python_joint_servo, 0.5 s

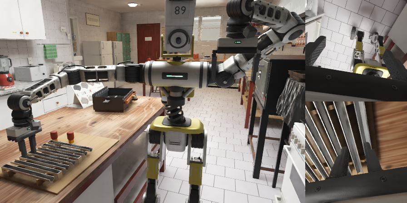R joints 92 72 -106 70 -85 77 94, 438 -538 115, 0 -1 -100, 99 -13 0, 30. L joints -23 134 55 107 135 -97 50, 341 217 426, 0 0 -100, 0 -100 0, 110. Torso joints 445. Base. Camera 1039 110 527, -94 -22 -27, -22 97 -1
right.servo_j([1.604, 1.263, -1.851, 1.215, -1.479, 1.341, 1.643])
right.gripper.move(0.030)
left.servo_j([-0.397, 2.344, 0.958, 1.866, 2.364, -1.686, 0.865])
left.gripper.move(0.110)
torso.move(0.445)
base.move(0.000, 0.000, 0.000)

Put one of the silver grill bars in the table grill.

right.servo_j([1.543, 1.172, -1.847, 1.077, -1.439, 1.298, 1.589])
left.servo_j([-0.396, 2.344, 0.959, 1.867, 2.365, -1.687, 0.866])
base.move(0.000, 0.000, 0.001)
